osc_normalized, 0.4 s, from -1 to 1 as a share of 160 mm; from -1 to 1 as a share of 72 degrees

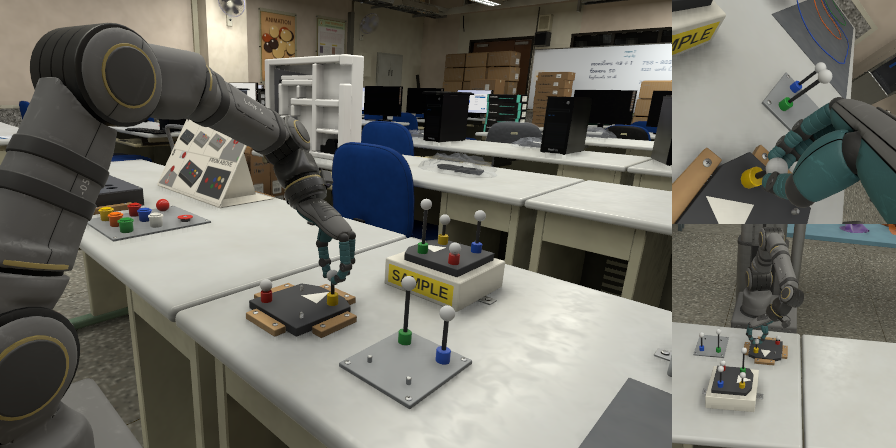R 481 29 64, 0 0 -100, -3 -100 0, 10, tips 10 26 104, 16 48 105, 4 49 105. Base. Camera 34 -434 326, 67 69 -28, 72 -69 2

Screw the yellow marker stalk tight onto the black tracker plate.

[0.002, 0.002, 0.000, -0.002, 0.000, -0.055, 1.00, 0.009, 0.001, -0.001, 0.000, 0.000, 0.000, -0.003, -0.005, -0.007, 0.000, 0.000, 0.000]
